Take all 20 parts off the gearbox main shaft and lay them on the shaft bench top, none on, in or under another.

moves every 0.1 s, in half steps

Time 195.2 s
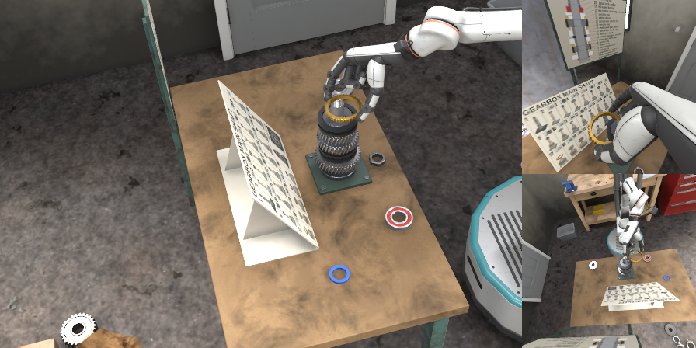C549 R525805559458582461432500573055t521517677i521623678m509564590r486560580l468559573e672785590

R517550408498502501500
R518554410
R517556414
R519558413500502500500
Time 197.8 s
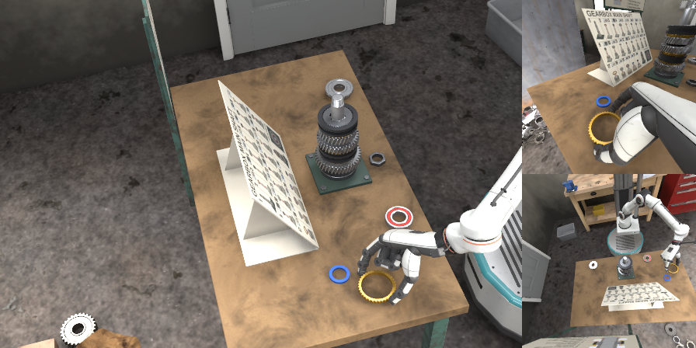C549 R539876480456582463436500577055t522517676i521622678m509564589r486561579l469559572e660802555

R501496502t500505500i500496500
R501494502t500499500i500501500
R502490504t500499500i500501500
R502474506t500498500i500501500
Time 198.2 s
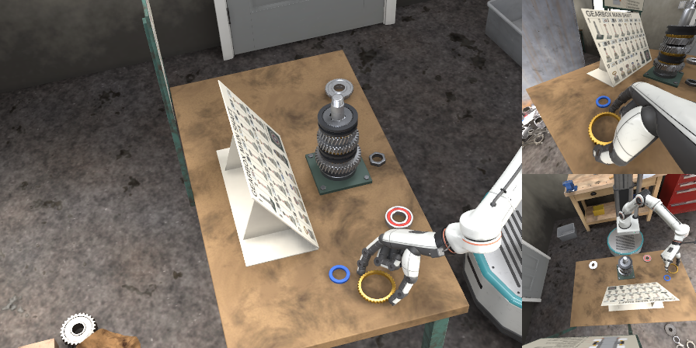C549 R539875480455582464437500578057t521515677i521624678m509564589r486561579l469559572e659802555

R504454509t500495500i500503500m500499503r500499502l500499502
R505432526t500488500i500509500m500499508
R507414547500498500500t500488500m500497511r500497508l501497507
R510416570t500492500i500503500m500499510r500498506l501498504
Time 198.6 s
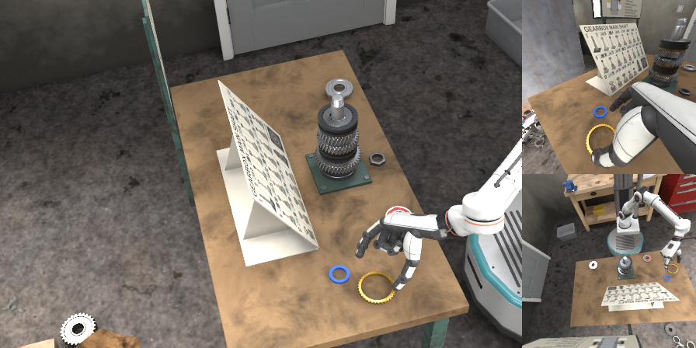C549 R540862485455582463437500577071t521505677i521632678m509562597r486559583l469558575e663797560

R512430584m500500508r500496506l501498508
R515446594500498500500r500498505
R514450598m500500503l501499505
R514450603502498499500r500500503
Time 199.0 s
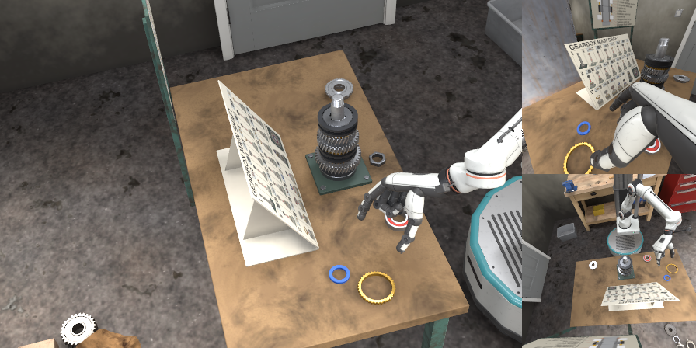C549 R542849505456581462435500576073t521502677i521631678m509562604r486556591l469555583e672788574

R516452602r500501502l501500502
R515454600r500501502
R515452600500498500500r500501502
R515452600
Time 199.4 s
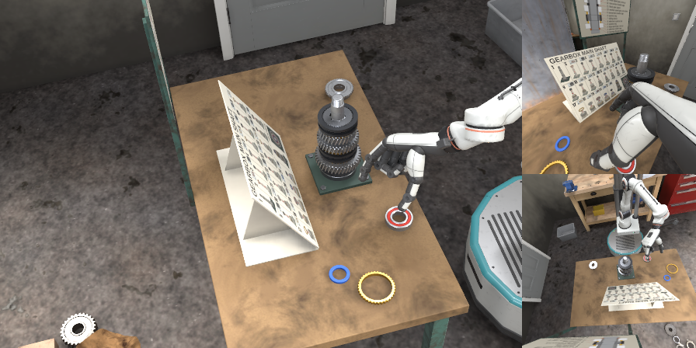C549 R545839527457581462434500575073t521502677i521631678m509561605r486557593l470555585e684783587

R515452600502498499500
R515454600
R514452603
R513452601500498500500
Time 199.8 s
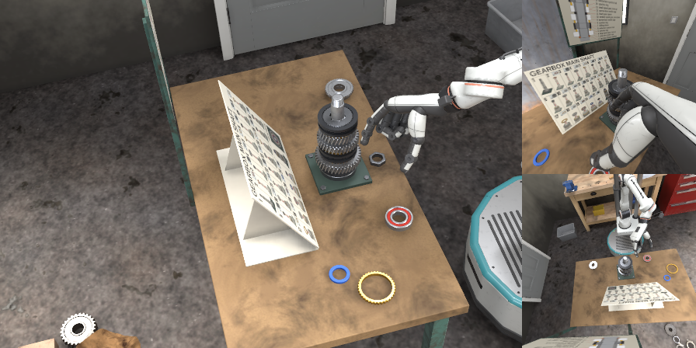C549 R548829549457582461433500574073t521502677i521631678m509561605r486557594l470555585e695781595

R512454599
R505454602
R491458600502500499500
R464470588502498499500
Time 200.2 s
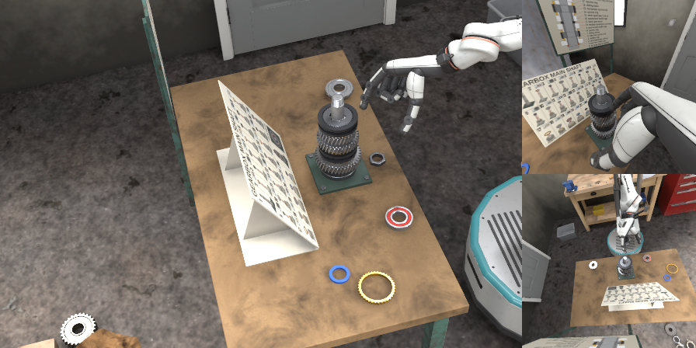C549 R548819570458582460431500573073t521502677i521631678m509561605r486557594l470555585e701781598

R440484572
R417504551
R408522529501500502500
R418542503
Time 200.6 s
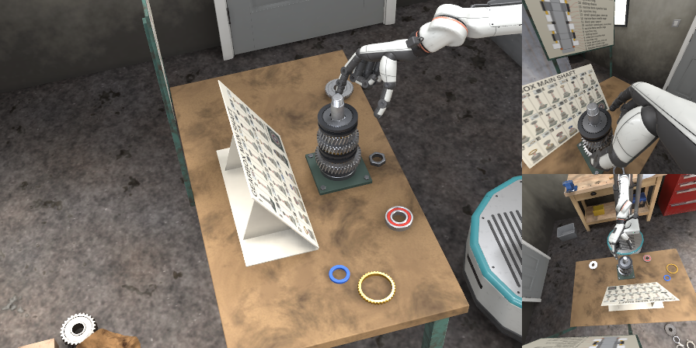C549 R532819582460582460430501572073t521502677i521631678m509561605r486557594l470555585e686782596

R435550487
R460542483
R480528485
R493510490
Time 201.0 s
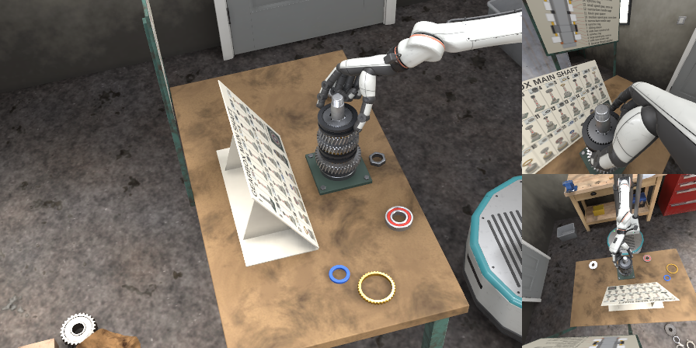C549 R522828579459582460430500572073t521502677i521631678m509562605r486557594l470555585e677784595

R500502496
R502500499500500500500
hold
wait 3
Rt500505500i500496500
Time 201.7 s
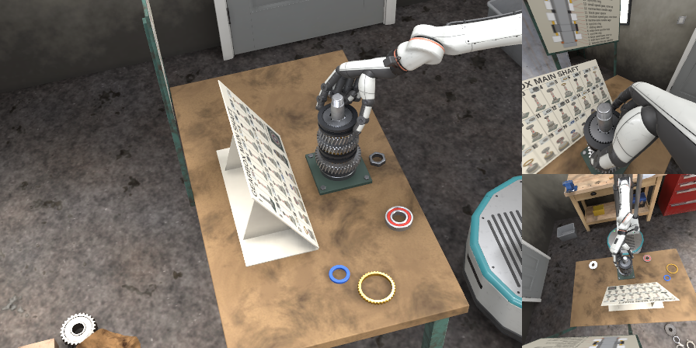C549 R521829578459582460430500572073t521502677i521631678m509562605r486557594l470555585e677784595

hold
Rt500505500i500496500
Rt500499500i500496500
Rt500499500i500496500
Rt500512500i501490500m500500499r500500498l500500498
Rt501525500i502477500m500500496r500500496l500500496
Rt502535497i503467498m500500495r500500496l501500496
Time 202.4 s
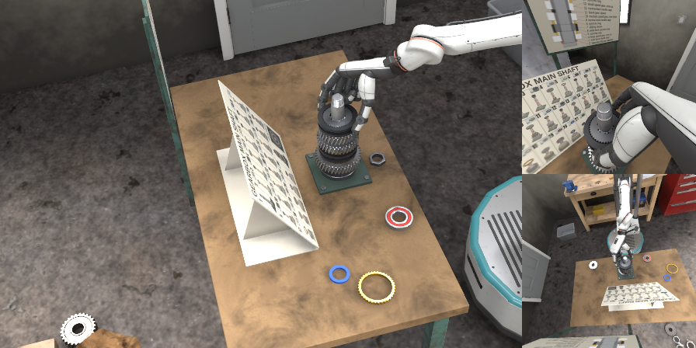C549 R521829578459582460430500572065t521507677i521625678m509562604r486557592l470555583e677784595

Ri502467498m500500495r500500496l501501496
Rt502536497i502465497m500500495r500500496l501501496
Rm500500496r500500496
Rt502535497m500500496r500501496l501501497
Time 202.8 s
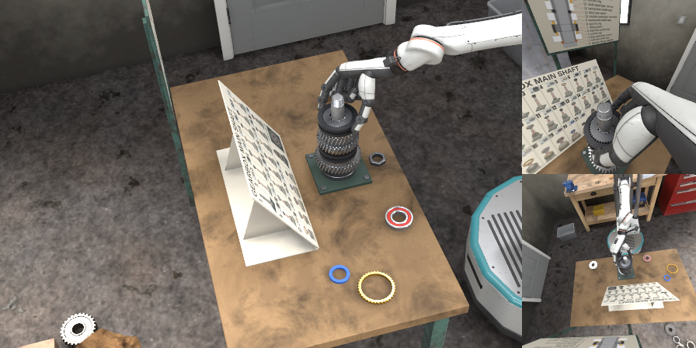C549 R521829578459582460430500572064t521508677i521625678m509562596r486557586l470556578e677784595

Rm500500496r499501496l500501497
R503486501
R503464501m500500496r499501497l500501497
R503430501
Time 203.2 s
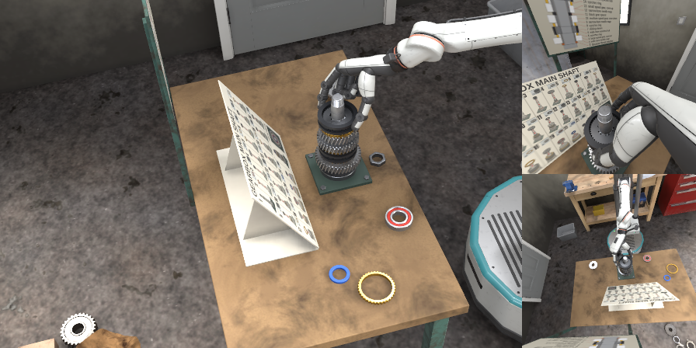C549 R521825578459582460430500572064t521508677i521625678m509562592r486558582l469558574e676784595

R503400503m500501497r500502498l500501498
R503388503
R503394503m500502498r500502498l500501499
R503416516
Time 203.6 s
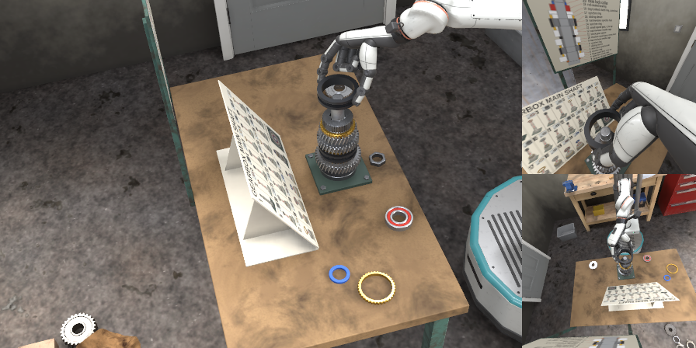C549 R522803579459582460431500572065t521508677i521625678m509563589r486560580l469559573e673785594

R501448539
R501480567
R500508590498498501500
R501528602
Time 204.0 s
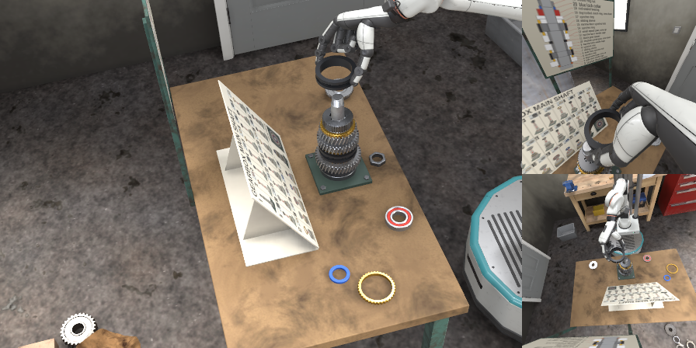C549 R521801595460582460430501571065t521508677i521625678m509564589r486560579l469559572e671786597

R502540601501498502500
R503548597501498502500
R500554596
R501554593500500500500
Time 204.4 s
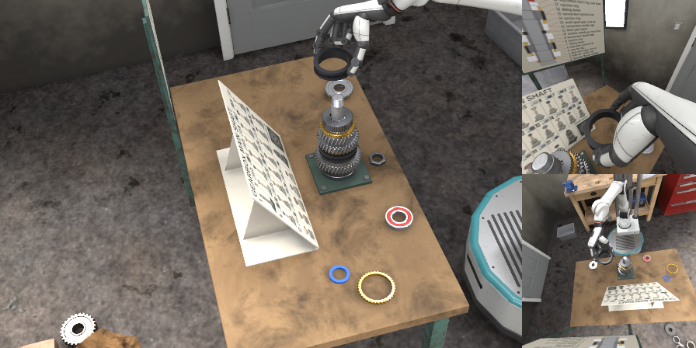C549 R520813616460582459429500570065t521508677i521625678m509564589r486560579l469559572e672785602

R501556593500498500500
R502556595
R502556595501500502500
R503554592501500502500
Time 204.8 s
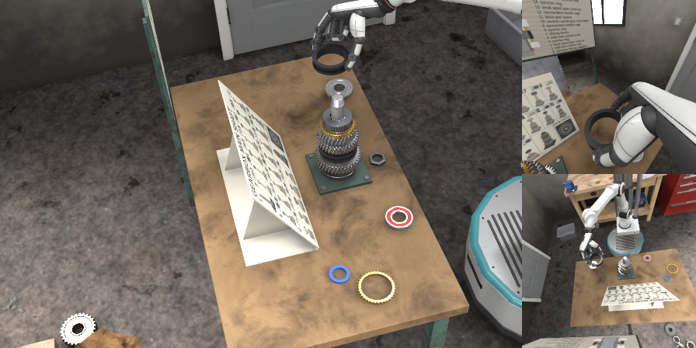C549 R520826636461582458427500569065t521508677i521625678m509564589r486560579l469559572e670787607

R502556591500498500500
R501556593
R502556595
R500554591501500502500
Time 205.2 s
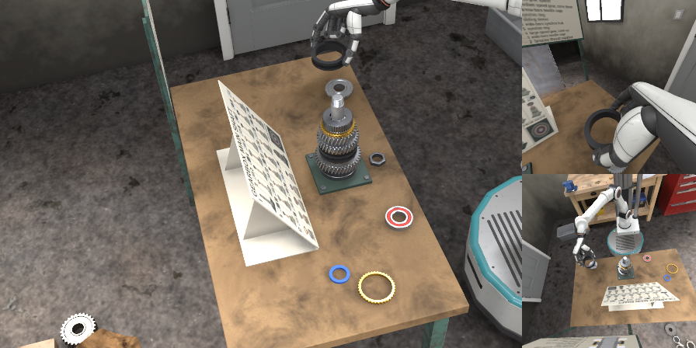C549 R520839656462582457426501568065t521508677i521625678m509564589r486560579l469559572e664790615

R500554591501498502500
R502558591
R502560591501500502500
R501566578501500502500
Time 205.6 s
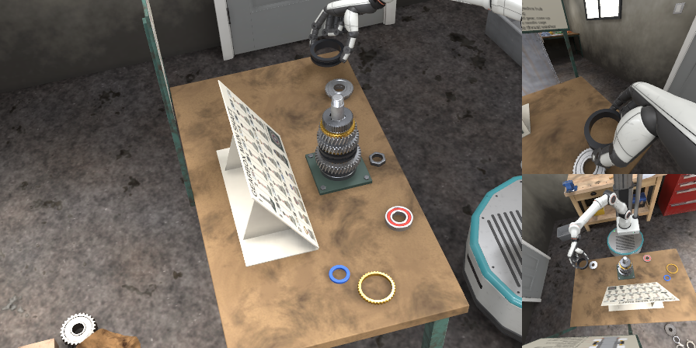C549 R519853676462582456425500566065t521508677i521625678m509564589r486560579l469559572e657796625

R502576569
R502580549
R502580525
R502564506501500502500
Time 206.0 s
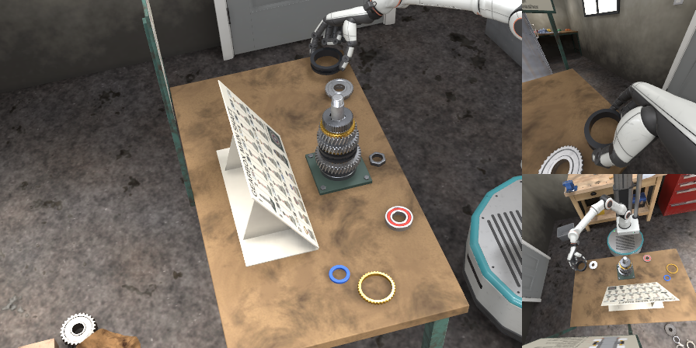C549 R519871685462582456425501566065t521508677i521625678m509564589r486560579l469559572e653803633

R502538499
R504514498
R503502497
hold
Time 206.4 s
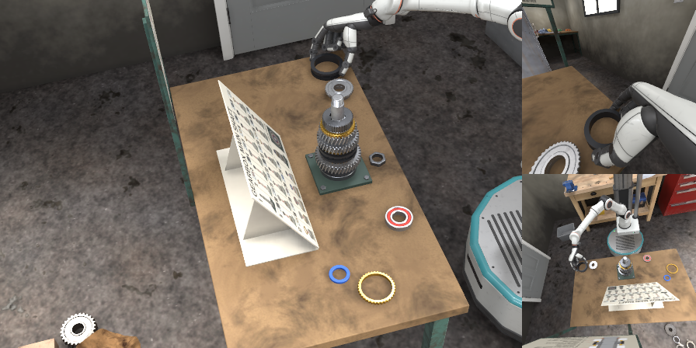C549 R519875686462581457425500566065t521508677i521625678m509564589r486560579l469559572e652804633

hold
R501498497t501518500i501482500
Rt499500500i500500501
R501496497t500499500i500501500
R501492497t500499500i500501500
R503478497t500499500i500501500
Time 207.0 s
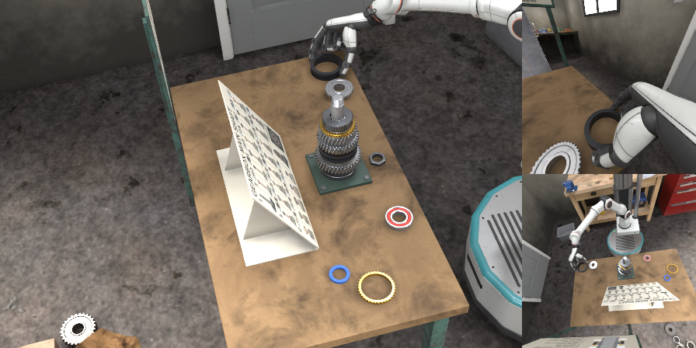C549 R519875685462582457425500566069t521506677i520627678m509564589r486560579l469559572e652804633

R503458492t500498500i500502500
R505434476t501496500i501504500m500498506r500500504l501498503
R508418457i501503500m500497510r500498505l501496505
R512418436502502499500m500497511r500496506l501497508
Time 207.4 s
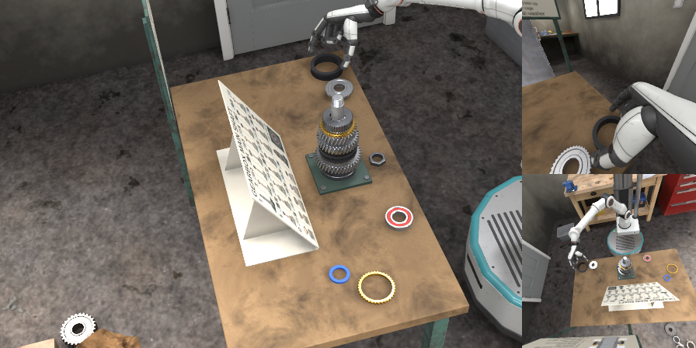C549 R520862680461581457425500566073t521503677i521631678m509562594r486559583l469557575e655799629

R512434423t500499500m500500509r500498508
R513446409499502498500m500501506l501499504
R513452405m500501504r500501505l501500502
R513458405r500500503l500500503
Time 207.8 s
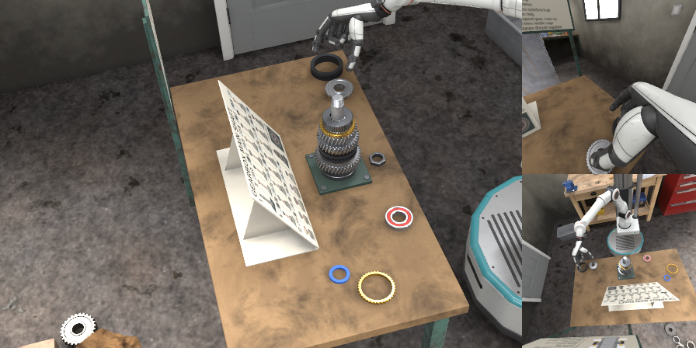C549 R522850662461582458427500568074t521501677i521631678m509562604r486557591l470555582e664791618

R515456404500500500500r500500503l500500502
R514456402500502500500m500500501l500500502
R513456405
R513458403499502498500
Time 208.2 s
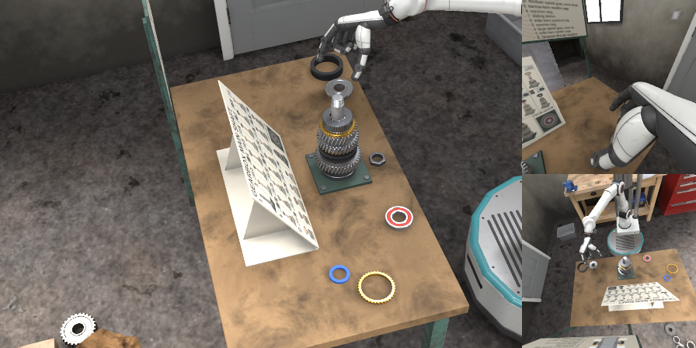C549 R525841641460582459428499569074t521501677i521631678m509562605r486557594l469555584e673786608

R513456405
R513456405499500498500
R515456404499500498500
R514456407499502498500
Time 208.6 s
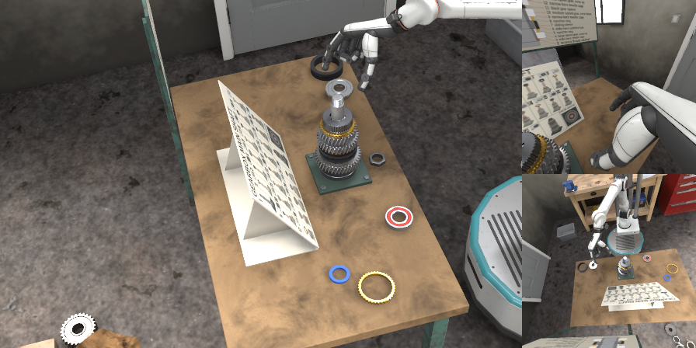C549 R528832620459582459429500570074t521501677i521631678m509562605r486557594l469555584e681783601

R513456405
R511460404500500500500
R506464404500500500500
R493480403
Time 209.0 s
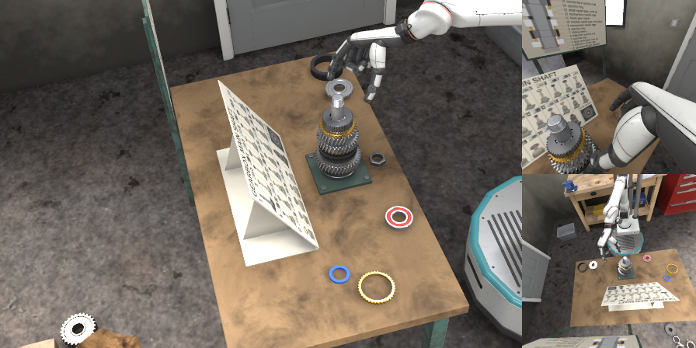C549 R530823599459582460430499572074t521501677i521631678m509562605r486557594l469555584e686782598

R480496404497500499500
R469516418
R465526439500500500500
R471524463
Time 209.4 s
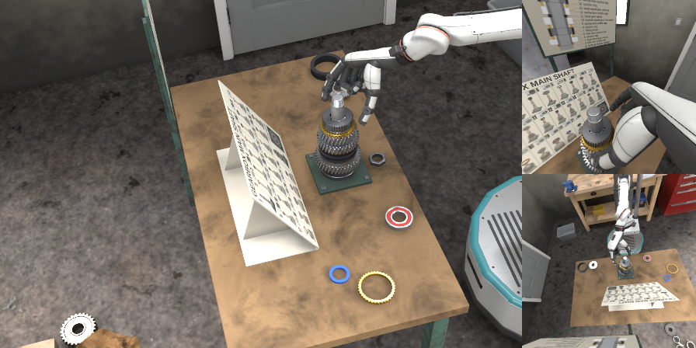C549 R524826582459582461431500572074t521501677i521631678m509562605r486557594l469555584e679783595

R482514479
R492506492
hold
R503498501
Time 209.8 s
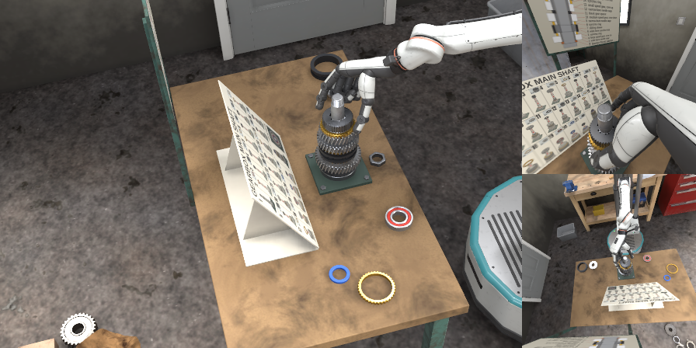C549 R521828579459582460431500572074t521501677i521631678m509562605r486557594l469555584e676784595

hold
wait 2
Rt500505500i500495500
Rt500511500i500489500
Rt500512500i500489500
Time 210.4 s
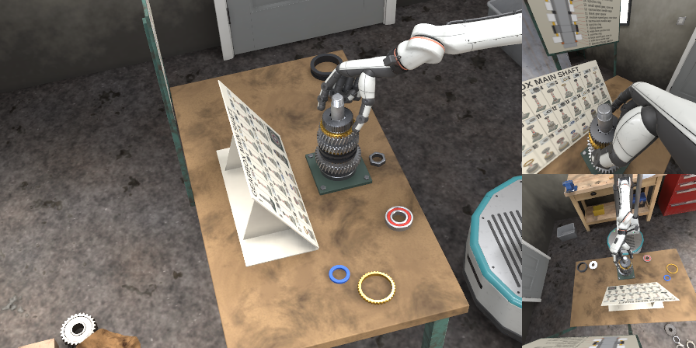C549 R521828578459582460430500572062t521509677i521623678m509562605r486557594l469555584e677784595

Rt500511500i500489500
Rt500510500i500489500
Rt500510500i500488500
Rt500509500i500501500
Rt500510499i501489499m500500498r500500498l501500499
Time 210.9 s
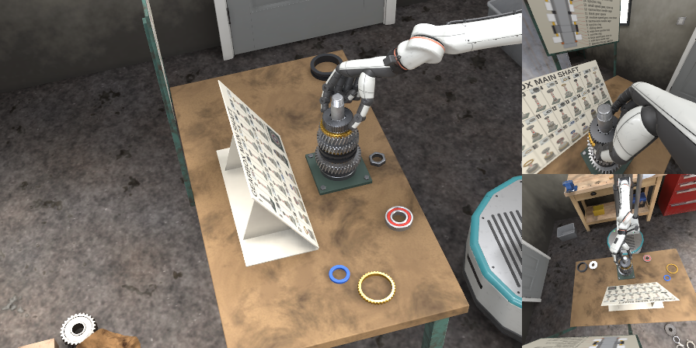C549 R521828578459582460430500572048t521519677i521615678m509562605r486557594l469555584e677784595

Rt501523497i502475496m500500495r500500496l501501496
Rt502532494i504463493r500500496
Rt502532494m500500495r500500496l501501496
Rt502536493i504462492m500500495r500500496l501501497
